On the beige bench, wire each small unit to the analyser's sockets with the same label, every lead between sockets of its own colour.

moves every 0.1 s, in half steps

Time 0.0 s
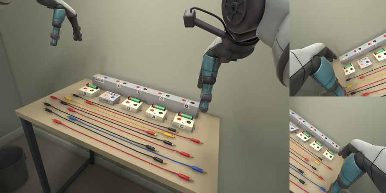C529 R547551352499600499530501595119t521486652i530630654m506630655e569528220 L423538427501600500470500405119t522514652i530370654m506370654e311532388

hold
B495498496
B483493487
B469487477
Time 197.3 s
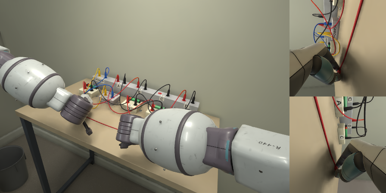C529 R549619362576560474542486590000t519547653i524572656m509554589e566539275 L426618416430561538463515408000t517454653i524427657m509446593e350539382

Ri504478492m500500496 Lt506480493i504523491
Rm500500496 Li504523490m500500496
Rm500500496 Lt505481494i505526491m500500496
Lm500500496
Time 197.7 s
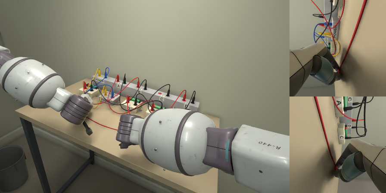C529 R549619362576560474542486590000t518547653i524572656m509554585e566539275 L426618416430561538463516408000t518451652i524426656m509446588e350539382

Rm500500496 Lt505481494m500500496
L496518502
R501508502 Li502526490m500500496
R501500502500500504500t504517494m500501498 L498512501493500499500
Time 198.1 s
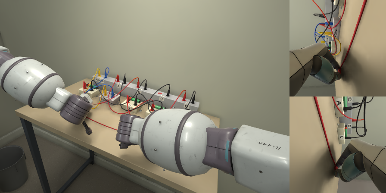C529 R549619362576560474542486590000t519547652i524572656m509554581e566539275 L425617416430561538464516408000t518451653i526427657m509446583e350539382

R500490500501500508500e503486486 L497500499491500495500m500500497
R498478496504500514500e510488472 L495484498490500487500m500499497
R494466492506500519500t504515495i503481493m500501499e518488455 L494470492489500481500
R494460487509500526500t503509498i501487496m500501499e524492439 L494460487487500475500t506482494i504522492m500498498
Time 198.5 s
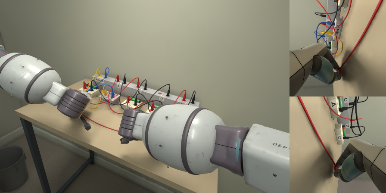C529 R548616362570567476543488589000t519547653i525571656m509555579e568537269 L425615416436568535465514408000t517452653i524428656m509445579e344538381

R495460485513500534500t503508498i501489496e527500427 L497460484484500468500t505487496i503516495
R496456486515500539500i501488496e528502418 L501456487481500462500t504489497i502514496
R495454489517498545500t503510497e526504410 L507452486479500457500t504486496i501516495
R499444498521498548500t503513496i502487496 L517444488477500453500t504484495i502518494
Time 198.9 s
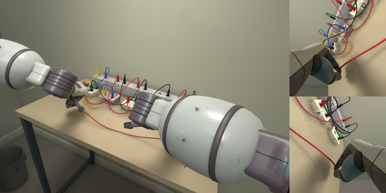C529 R547609359553583482545490589000t519545653i524570655m509556579e574537252 L426608412452584527467511406000t518453653i525428657m509444578e329538377

R504440505521500552500t503515495i502485495 L527440492476500449500t505482494i503520493e433504477
R509436516521500554500t504516495i503483494 L546436502475502448500t504480493i503522492
R515434529522500556500t503518494i503481493 L565434509475502448500t504478492i503523491
R520434541521500554500t504519493i504480492 L581436515473500448500t505478492
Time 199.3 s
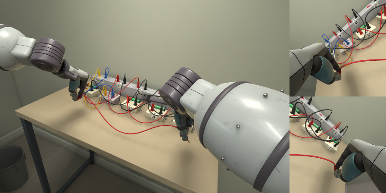C529 R546595363514599498548495587000t519546653i524570656m509556579e577540236 L437593411491599509470506405000t517453653i524429656m509444578e318539374

R522436551520498550500e504508474 L596436519477500451500t505479493e515508509
R524442559520498546500e501502493 L606442523478500455500e537504514
R525448563518500542500 L612450526480500459500e550506520
R525458563516500537500 L615458528483500462500e562512523
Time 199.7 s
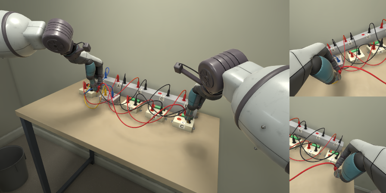C529 R548583373484598509548500587000t518546653i526570655m509556579e578541235 L456582414519598495471500404000t517453653i524429656m509444578e325540376

R527464567514500533500 L619464529487500464500e569516524
R525472568514500531500 L622472525486500469500e578520525
R523476568513500529500 L624476524488500473500e585516524
R522486567511500526500 L623486523489500474500e589522520
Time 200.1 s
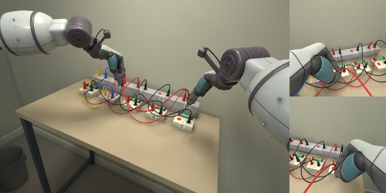C529 R553575389459589518548504588000t518546653i526570655m509556579e577543242 L485573419543589483470496405000t517453653i524429656m509444578e341543381

R522488565510500522500 L621488522491500475500e588524516
R518496556508502518500 L608498516493500479500e582524512
R513500545508502514500 L591504513495500485500e569518507
R507502532507500510500t506519494 L567504508497498488500
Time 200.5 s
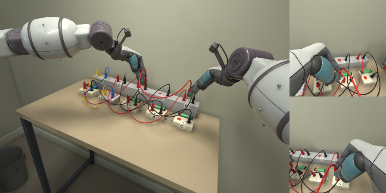C529 R556573401447582523547506588000t518546653i526570655m509556579e576545251 L508571423554581477468494405000t517453653i524429656m509444578e358547384

R504502520t506517495i501483494 L545502504499498492500
Rt505512497i500488496 L524502500
R499500503503502501500t505509497i500491497 Lt504484495i503516495
Lt503489497i502512497
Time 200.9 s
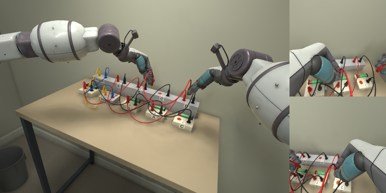C529 R557573404445580525547505588000t519545653i524570656m509556579e575546253 L514571423557579477469495405000t517453653i524429656m509444578e363549384

R500500500 Lt503488496
Rt502510497
Li502513496
hold
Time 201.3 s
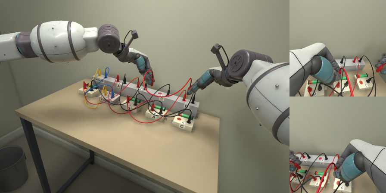C529 R557573404445579525548505588000t520545653i524570655m509556579e576547253 L514571423557579477469495405000t517453653i524428657m509444578e363549384

hold
hold
hold
hold
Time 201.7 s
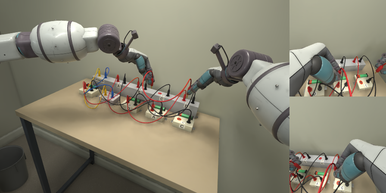C529 R557573404445579525548505588000t520545653i524570655m509556579e576547253 L514571423557579477469495405000t517453653i524428657m509444578e363549384

hold
R498500501500502500500 L508500514
R496498502498506501500 L517498530498502501500
R495500502498516501500 L529500553
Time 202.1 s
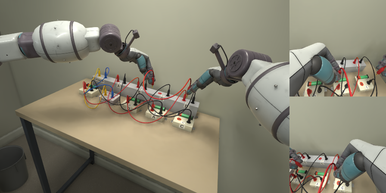C529 R556573404445579526549506587000t520545653i524570655m509556579e575546253 L516571426557579476468494405000t517453653i524428657m509444578e366549384

R495504504499526498500 L539502568499504503500e564504496
R495514502499532498500 L542506571497504503500t504486496e573502492
R493522503498534501500t502511497 L539508568497504503500t503485495i502515495e577506491
R492534501498536501500t502513497i502488496 L533516560497504503500t504483494i503517494e574510490
